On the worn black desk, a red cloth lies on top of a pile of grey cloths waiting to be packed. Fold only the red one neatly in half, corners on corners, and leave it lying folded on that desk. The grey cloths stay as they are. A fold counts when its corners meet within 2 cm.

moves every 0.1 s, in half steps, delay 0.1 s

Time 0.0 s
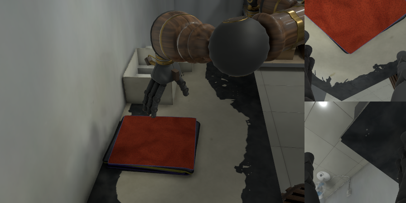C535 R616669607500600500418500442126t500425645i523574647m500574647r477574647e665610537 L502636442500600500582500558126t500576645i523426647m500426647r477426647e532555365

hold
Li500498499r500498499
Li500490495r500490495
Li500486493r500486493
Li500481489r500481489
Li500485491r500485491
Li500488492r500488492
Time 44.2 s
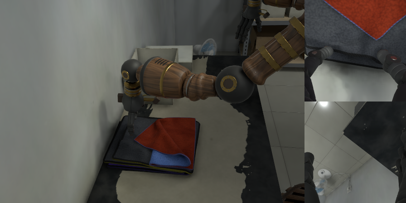C535 R616656607500600500418500442126t500425645i523574647m500574647r477574647e665596537 L470673460495600503493503400063t500543645i523397629m500462647r477399631e545603412

L533498465499488468500t500493500m500510500
L533498467499490470500t500489500m500505500
L524498474500492478500t500488500m500504500
L513500489t500496499m500507498
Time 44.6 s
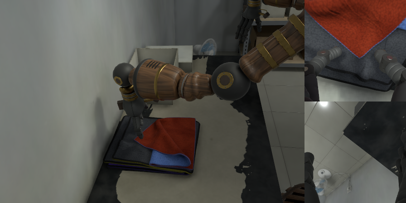C535 R616656607500600500418500442126t500425645i523574647m500574647r477574647e665596537 L478673453517599503502503400046t500536645i523397629m500472647r477399631e542601410

Lt500488497i500505504m500522493r500501501
Lt500498500i500501500m500501500r500498498
Lt500491499i500502502m500506499r500500499
L500508500500498498500t500500501i500497498m500489503r500498498
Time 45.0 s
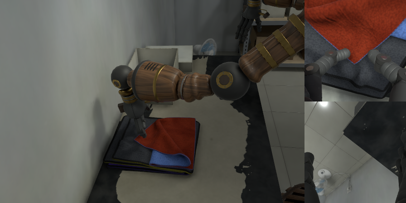C535 R616656607500600500418500442126t500425645i523574647m500574647r477574647e665596537 L479673452519598504504503400027t500528644i523400631m500483644r477400631e542601410

L498524500500496498500r500496496
L498532502500494500500r500497498
L498530502500494502500
L498520502500496502500r500497497
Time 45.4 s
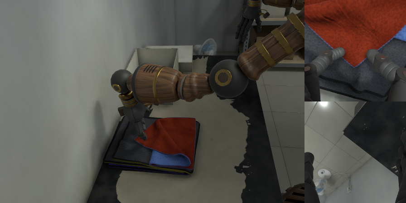C535 R616656607500600500418500442126t500425645i523574647m500574647r477574647e665596537 L478678452520598504507503400034t500527645i523397629m500475646r477400631e542600414

L500510500r500498498
hold
hold
hold
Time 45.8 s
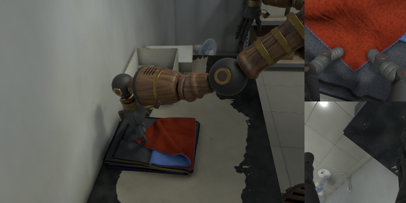C535 R616656607500600500418500442126t500425645i523574647m500574647r477574647e665596537 L478681452519598504508503400035t500527645i523397629m500475646r477398629e542600415

L500504500
L502512500
L502514500
L500510500
hold
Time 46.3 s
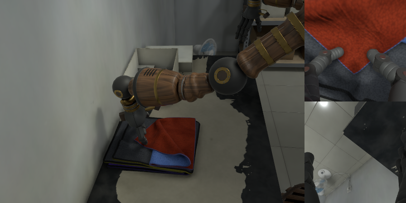C535 R616656607500600500418500442126t500425645i523574647m500574647r477574647e665596537 L478683452519598504508503400035t500527645i523397629m500475646r477398629e542600416

L500502500
Lt500497500m500503500
Lt500496500m500504500
Lt500496500m500504500
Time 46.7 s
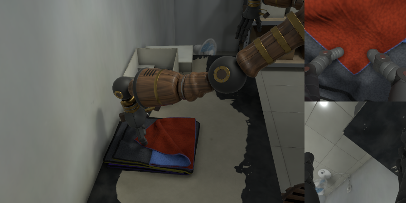C535 R616656607500600500418500442126t500425645i523574647m500574647r477574647e665596537 L478683453519598504508503400033t500526645i523397629m500476646r477398629e542600417

Lt500496500m500504500
Lt500496500m500504500
Lt500496500m500504500
Lt500495500m500505500
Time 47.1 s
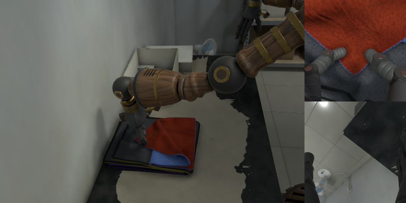C535 R616656607500600500418500442126t500425645i523574647m500574647r477574647e665596537 L478683453519598504508503400025t500523645i523397629m500480646r477398629e542600417

Lm500505500
Lt500495500m500505500
Lt500495500m500505500
Lt500495500m500506500
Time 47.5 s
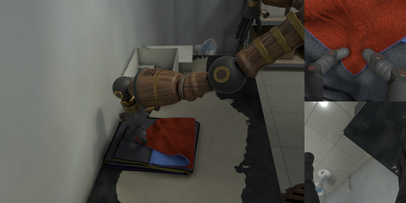C535 R616656607500600500418500442126t500425645i523574647m500574647r477574647e665596537 L478683452519598504508503400017t500519645i523397629m500484647r477398629e542600417

Lt500495500m500506500
Lt500495500m500506500
Lt500494500m500507499
Lt500494500m500508499
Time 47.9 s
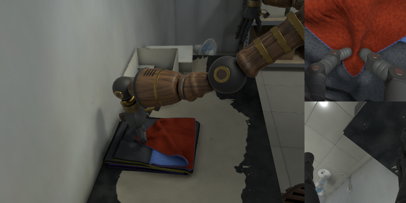C535 R616656607500600500418500442126t500425645i523574647m500574647r477574647e665596537 L478683453519598504508503400008t500514645i523397629m500488648r477398629e542600417

Lt500494500m500508499
Lt500494499m500507499
Lt500493499m500503499
Lt500489495i500501501m500517492r500502502
Lt500480490i500504504m500530483r500506505
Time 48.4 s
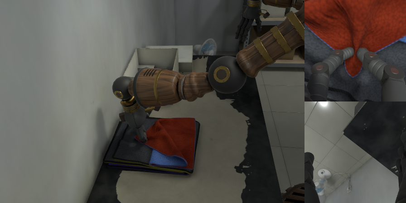C535 R616656607500600500418500442126t500425645i523574647m500574647r477574647e665596537 L478683452519598504508503400001t500510646i523397629m500491648r477398629e542600417

Lt500474485i500507506m500539474
Li500507506r500506505
Li500507505r500506505
Li500507505r500507505
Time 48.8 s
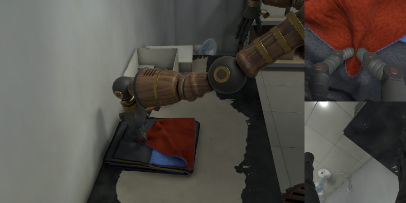C535 R616656607500600500418500442126t500425645i523574647m500574647r477574647e665596537 L478683452519598504508503400000t500510646i523405636m500492648r477405635e542600417

Li500506504r500507505
L500498498i500507504
L502488500i500506504r500505503
L504476500i500506503r500503502
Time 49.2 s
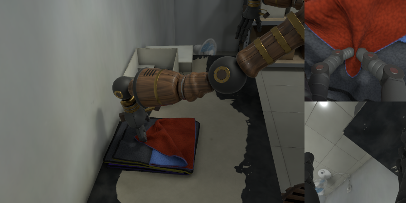C535 R616656607500600500418500442126t500425645i523574647m500574647r477574647e665596537 L478683452519598504508503400000t500510646i523413640m500492648r477411640e542600417

L510468505i500505502r500503502
L513466507i500503501r500502501
L510478505i500504502r500501500
L504492500i500504502
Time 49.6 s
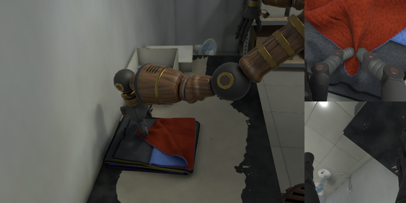C535 R616656607500600500418500442126t500425645i523574647m500574647r477574647e665596537 L480676454519598504508503400000t500510646i523419643m500492648r477415642e543602411

L500498500r500502501
Lr500504502
L500498500500498500500
L506492502500498504500r500503501
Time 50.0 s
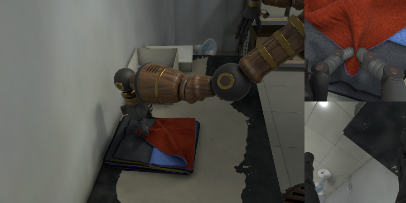C535 R616656607500600500418500442126t500425645i523574647m500574647r477574647e665596537 L480676454519598505509503400000t500510646i523422645m500492648r477418644e543602411

L512486505499498508500r500503501
L516484505499498508500r500503501
L515484507499498508500
L510490505
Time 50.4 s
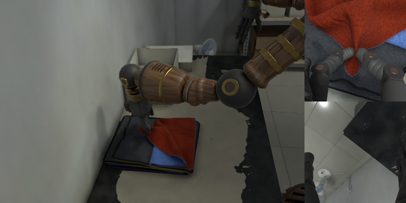C535 R616656607500600500418500442126t500425645i523574647m500574647r477574647e665596537 L483673455513599504510503401000t500510646i523422645m500492648r477421645e546605405

hold
hold
hold
L517482507499498512500
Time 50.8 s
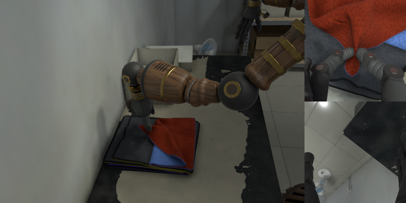C535 R616656607500600500418500442126t500425645i523574647m500574647r477574647e665596537 L483673455513599504510503401000t500510646i523422645m500492648r477422645e546605404

L535466513496494524500
L545468514496492530500
L547478516495494532500
L547486518495494532500
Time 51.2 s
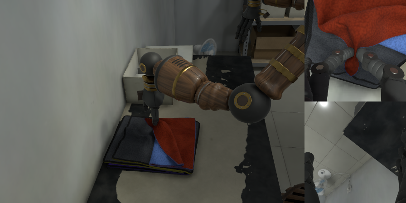C535 R616656607500600500418500442126t500425645i523574647m500574647r477574647e665596537 L492667458491600501514502401000t500510646i523422645m500492648r477422645e554610394

L543492518495494534500
L539496515495494534500
L539496515493494534500
L539496513493494536500
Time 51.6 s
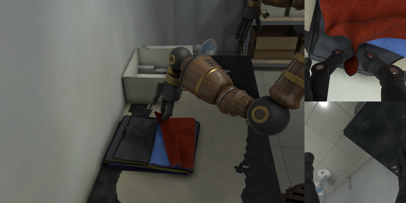C535 R616656607500600500418500442126t500425645i523574647m500574647r477574647e665596537 L499665462469595497518502402000t500510646i523422645m500492648r477422645e563616392

L537500513493494536500
L533504513493496534500
L529510512491496533500
L527516510491494535500
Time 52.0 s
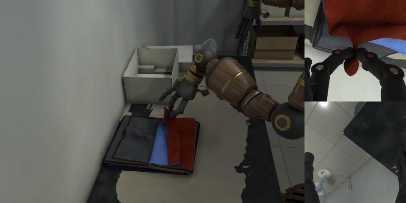C535 R616656607500600500418500442126t500425645i523574647m500574647r477574647e665596537 L506666465446584490521502402000t500510646i523422645m500492648r477422645e581626397

L529520510491494535500
L529522510491494535500
L529526510489496535500
L531530513491496535500
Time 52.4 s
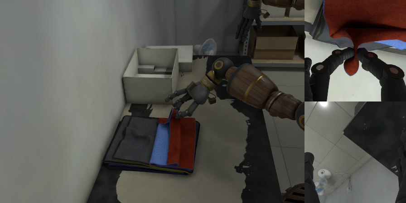C535 R616656607500600500418500442126t500425645i523574647m500574647r477574647e665596537 L512670467427566482525502403000t500510646i523422645m500492648r477422645e602631406

L537532513491498531500
L537528513492500523500
L531524513495500518500
L517516507499500512500
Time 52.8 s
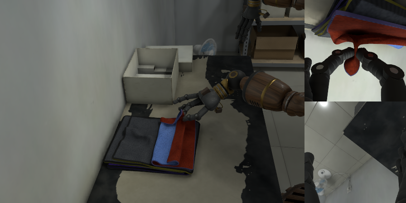C535 R616656607500600500418500442126t500425645i523574647m500574647r477574647e665596537 L520677470415547477526501404000t500510646i523422645m500492648r477422645e618631415

L506506502500500504500
hold
hold
hold
hold
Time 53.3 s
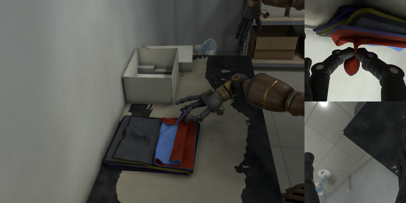C535 R616656607500600500418500442126t500425645i523574647m500574647r477574647e665596537 L521678471414545477526501404000t500510646i523422645m500492648r477422645e618631415

hold
L500498500
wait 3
Lt500480488i500497498m500531480r500497499
Lt500497495i500486492m500510492r500488493
Lt500514499i500486492m500488498r500482489
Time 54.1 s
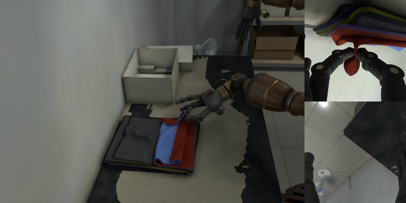C535 R616656607500600500418500442126t500425645i523574647m500574647r477574647e665596537 L521678471414545477526501404001t500510645i523418643m500492647r477418643e618631415

Lt500518500i500482489m500482500r500483489
Lt500519501i500486490m500479501r500486490
Lt500510500m500489501
Lt500504500
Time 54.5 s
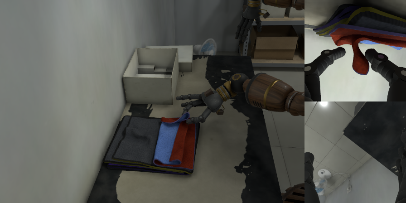C535 R616656607500600500418500442126t500425645i523574647m500574647r477574647e665596537 L521678471414545477526501404036t500528645i523399630m500473646r477399630e618631415

L500498498
L502486496503504492500m500501500
L506470495504508480500t500499500
L506460495506510472500
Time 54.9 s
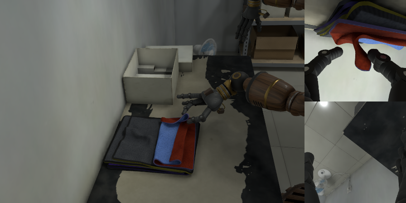C535 R616656607500600500418500442126t500425645i523574647m500574647r477574647e665596537 L522675470417552480524501403037t500528645i523398630m500474647r477398630e619631412

L507460493507512468500
L503466490507514466500
L497476490507514466500
L483484483505514466500
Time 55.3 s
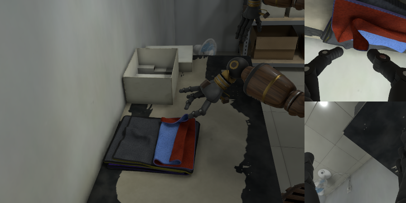C535 R616656607500600500418500442126t500425645i523574647m500574647r477574647e665596537 L523668469430571491514502401036t500528645i523398630m500474647r477398629e612631403

L470488473503514466500
L459490466503514466500
L453492462503514466500
L451494462501514466500
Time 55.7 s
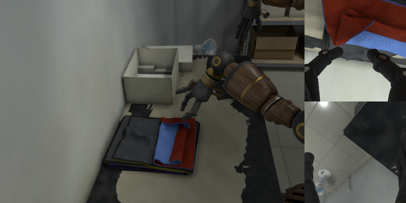C535 R616656607500600500418500442126t500425645i523574647m500574647r477574647e665596537 L515666462450587500503502400036t500528645i523398629m500474647r477398629e586625387

L453498464501514464500
L453506466499514464500
L451516468499514466500
L452524468499514468500
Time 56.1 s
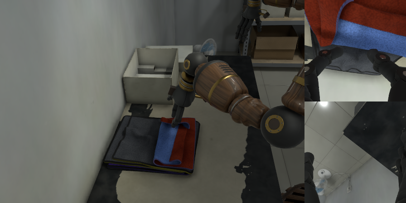C535 R616656607500600500418500442126t500425645i523574647m500574647r477574647e665596537 L505668454474597503492501400036t500528645i523398629m500474647r477398629e563611378

L456528470499514468500
L470520479500510478500
hold
L500500498500500498500
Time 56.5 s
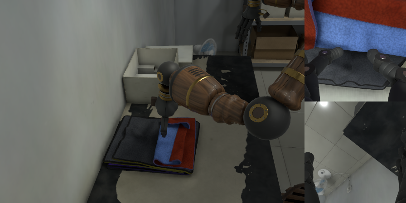C535 R616656607500600500418500442126t500425645i523574647m500574647r477574647e665596537 L498672450490599504485503401036t500528645i523398629m500474647r477398629e556607379

hold
Lt500501500m500499500
L507502507508506499500t500509500m500491500
L517504515520514496500t500512500m500488500
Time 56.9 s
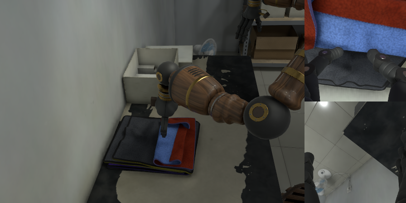C535 R616656607500600500418500442126t500425645i523574647m500574647r477574647e665596537 L499672450491599507484505401040t500529645i523398629m500472647r477398629e556606378

L522502520527520492500
L524502520529520490500
L522504522531520493500
L520506524531520493500
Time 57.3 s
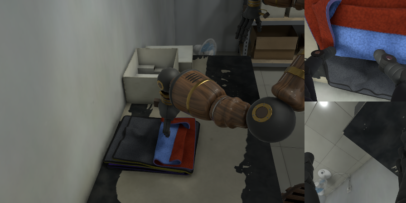C535 R616656607500600500418500442126t500425645i523574647m500574647r477574647e665596537 L504673455499596529470527409058t500539645i523398629m500463646r477398629e556602372

L522510526527522490500
L524514530523522490500
L525512536517518493500
L523506542508512497500
